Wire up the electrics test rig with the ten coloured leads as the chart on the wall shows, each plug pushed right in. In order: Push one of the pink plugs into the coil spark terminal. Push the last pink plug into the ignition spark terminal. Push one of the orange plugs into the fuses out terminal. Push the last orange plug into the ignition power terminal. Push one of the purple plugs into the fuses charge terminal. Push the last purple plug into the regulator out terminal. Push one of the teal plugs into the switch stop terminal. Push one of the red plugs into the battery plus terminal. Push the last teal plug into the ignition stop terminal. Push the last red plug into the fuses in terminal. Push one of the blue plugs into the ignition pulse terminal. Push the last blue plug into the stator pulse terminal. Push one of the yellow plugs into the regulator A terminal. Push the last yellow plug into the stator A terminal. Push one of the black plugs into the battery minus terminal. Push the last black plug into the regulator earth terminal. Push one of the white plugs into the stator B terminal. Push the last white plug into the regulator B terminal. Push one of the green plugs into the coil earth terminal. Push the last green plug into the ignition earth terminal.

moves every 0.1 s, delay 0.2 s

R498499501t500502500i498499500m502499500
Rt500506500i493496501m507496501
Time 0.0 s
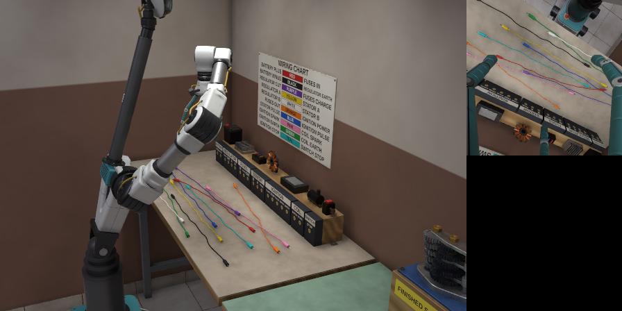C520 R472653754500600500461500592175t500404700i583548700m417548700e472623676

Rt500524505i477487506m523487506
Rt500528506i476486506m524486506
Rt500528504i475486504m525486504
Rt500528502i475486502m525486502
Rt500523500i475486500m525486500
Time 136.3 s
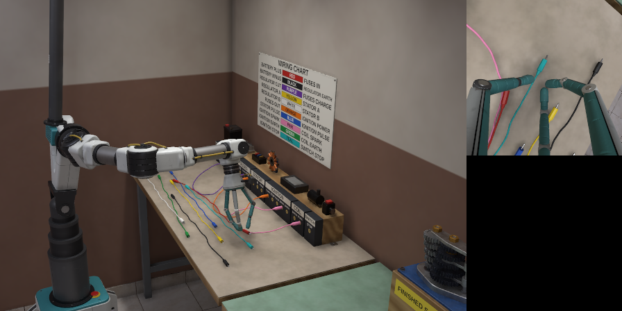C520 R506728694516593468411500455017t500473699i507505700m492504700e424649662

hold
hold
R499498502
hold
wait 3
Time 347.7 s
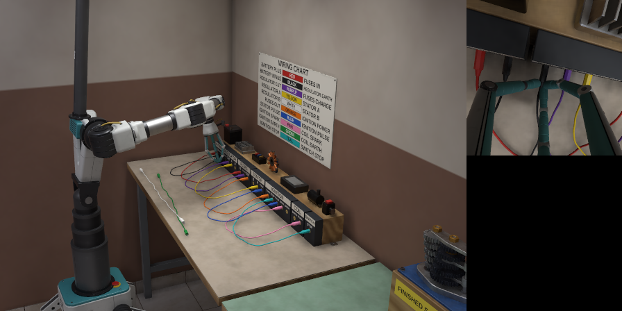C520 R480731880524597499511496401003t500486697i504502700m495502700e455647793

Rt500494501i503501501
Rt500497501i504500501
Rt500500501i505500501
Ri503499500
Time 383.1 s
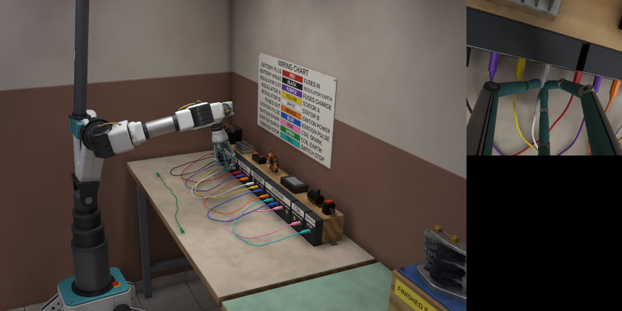C520 R492731851523597499511496401001t500488698i504502699m496502700e464640765

Rt500494500m498501500
Rt500491502i501500500
Rt500489503
Rt500496501
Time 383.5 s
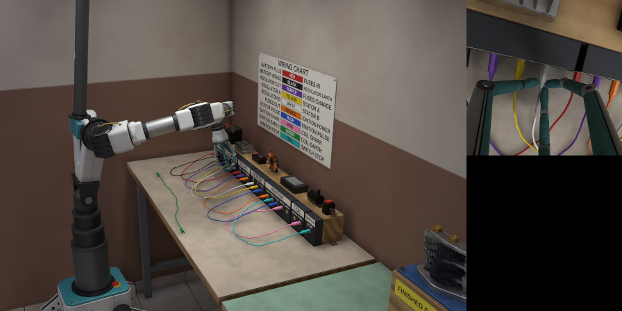C520 R492731851524597499511496401011t500481697i507504699m493504700e464640765

Rt500501500
Rt500503500
Rt500502500
Rt500501500
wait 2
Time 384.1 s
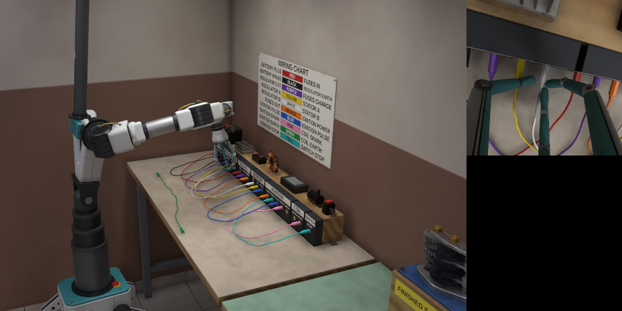C520 R492731851524597499511497401015t500475699i507504699m493504700e464640765

Rt500497501
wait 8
R493488498500501500500
R485477493500504499500
R473467481500512496500
R463465467500521493500e493465480
R461474450500525494500
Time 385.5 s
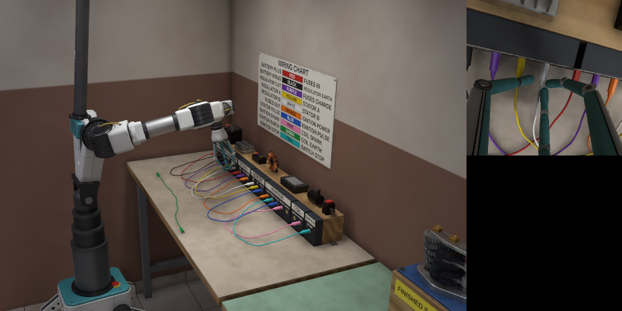C520 R491728850524597499510497401016t500474700i508504699m493505700e464639764

R464485436500526496500
R469495427500524498500
R471500424499523499500
R472502424499522499500
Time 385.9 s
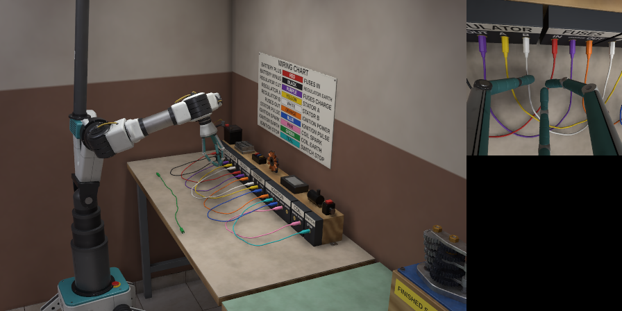C520 R480719837529595493486497401016t500474700i508504699m493505700e462628755

R472502424499522499500e495498444
R472502424499522499500e492498442
R472501424499521499500
R472501425499521499500
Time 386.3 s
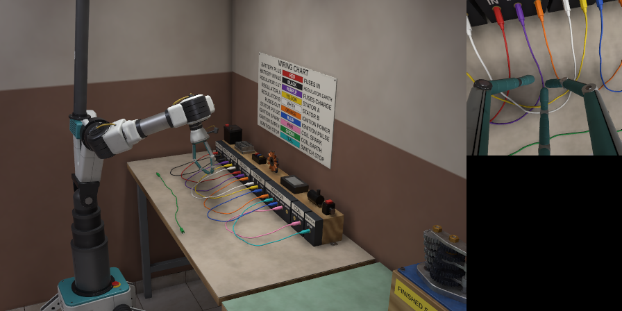C520 R471720812528595487462498408016t500474700i508504699m493505700e461626737

R473502425499521499500
R473502425499522500500
R473503425499522500500e476517432
R473504425499522499500
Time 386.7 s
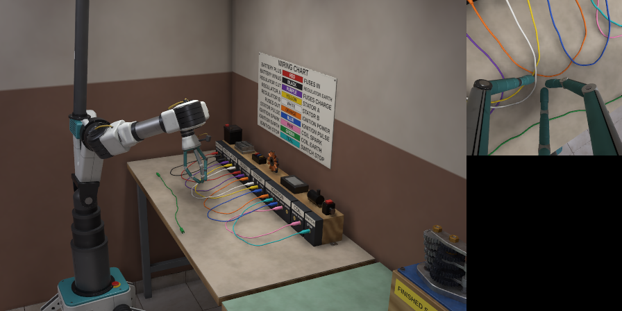C520 R463721786526595480441499419016t500474700i508504699m493505700e457627717

R473506425498521499500
R473507426498521499500
R474509426498521499500
R475510428499521499500
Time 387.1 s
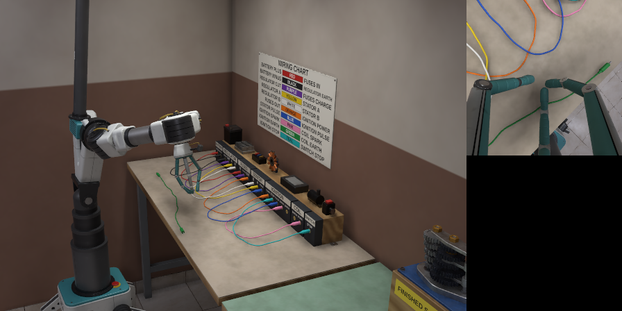C520 R454722761521594474424500436016t500474700i508504699m493505700e449633694

R475511431499520499500
R478510441498517500500
R483508455498514500500e450552463
R489504473e468531479
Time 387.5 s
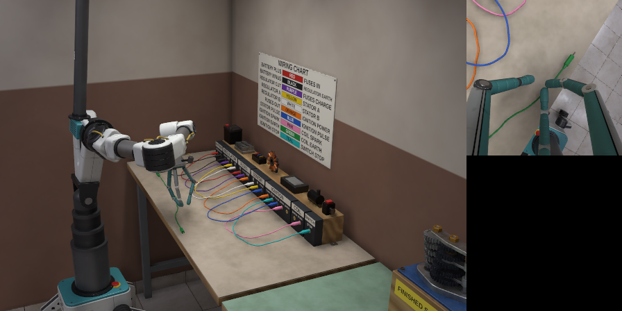C520 R446725737516594470411500455016t500474700i508504699m493504700e432652671

R494501487e481515488
hold
hold
hold
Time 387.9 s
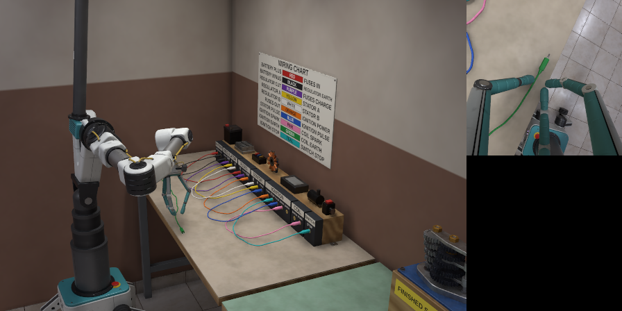C520 R441728725512594467406500466016t500474700i508504699m493505700e420664662

hold
hold
hold
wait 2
R499498501
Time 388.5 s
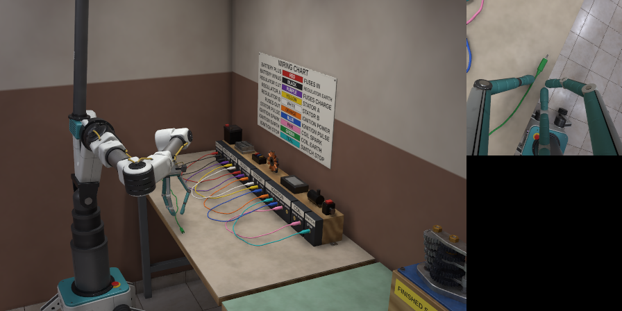C520 R441728725512593466406499466016t500474700i508504699m493505700e420664662

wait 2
R503508494
R507518487500500499500
R510528480e469516486
R511532479e468511485
R507530484
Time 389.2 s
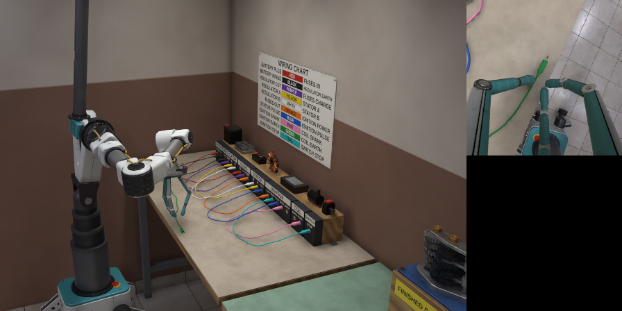C520 R443730723512593466406499466016t500474700i508504699m493504700e418666661

R504525492
R501515497
hold
R499502501m498500501
